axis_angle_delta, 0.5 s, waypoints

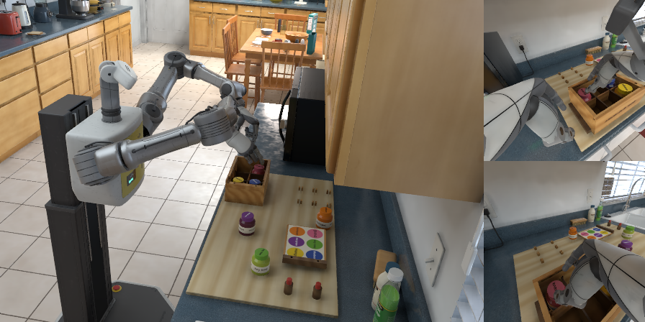R 548 204 126, 44 39 -81, 67 -75 0, 28, tips 14 20 134, 17 80 135, 7 48 71, -11 46 63. L 479 328 139, -7 -41 -91, -99 17 0, 24, tips 14 -23 134, 16 -79 136, 7 -47 80, -11 -43 72. Base. Camera 706 -1369 907, -12 89 -45, 98 16 6

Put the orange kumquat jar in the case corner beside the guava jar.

right position: 7.5 -7.7 1.9; rotation: 0.04 0.02 1.00 9.2; gripper: 3.1; thumb: 0.0 -0.3 0.0; index: -0.1 0.3 0.0; middle: 0.0 0.0 0.9; ring: 0.0 -0.2 0.8
left position: 0.1 -0.1 0.0; rotation: 0.91 0.40 0.13 0.1; thumb: 0.0 0.0 0.0; index: 0.0 0.0 -0.1; middle: -0.1 0.0 0.0; ring: 0.0 0.0 0.0
base: 0.0 0.0 0.0
